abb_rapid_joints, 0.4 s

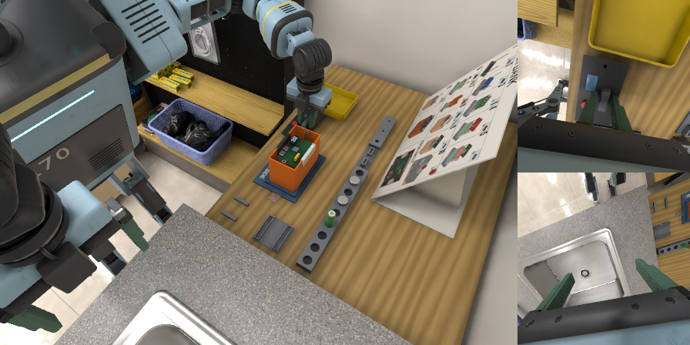R joints 137 26 -86 93 -67 103 -109, 461 -101 328, 0 0 -100, 0 100 0, 110. L joints -32 81 42 114 80 -80 -65, 338 516 27, 0 0 -100, 99 11 0, 24. Torso joints 441. Base. Camera 701 -58 692, -42 42 -80, 76 65 -6
T_ROB_R: MoveAbsJ [136.7,26.1,-85.6,93.4,-67.1,103.0,-109.2], vmax, fine, tool0;
T_ROB_R: g_MoveTo 110.0;
T_ROB_L: MoveAbsJ [-31.8,81.4,42.1,114.2,80.1,-80.4,-65.2], vmax, fine, tool0;
T_ROB_L: g_MoveTo 23.9;
Set_torso [440.7];
Set_base [0.0,0.0,0.0];

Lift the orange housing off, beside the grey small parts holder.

T_ROB_R: MoveAbsJ [136.7,26.2,-85.6,93.3,-67.1,103.0,-109.3], vmax, fine, tool0;
T_ROB_L: MoveAbsJ [-27.3,82.2,47.4,117.3,84.1,-89.6,-62.3], vmax, fine, tool0;
